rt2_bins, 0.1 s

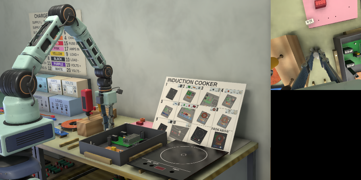R 513 44 37, 0 0 -100, 0 -100 0, 22. Base. Camera -723 -1324 613, 71 67 -21, 67 -74 -7

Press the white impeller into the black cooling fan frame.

0 128 128 130 128 128 128 231 128 128 128
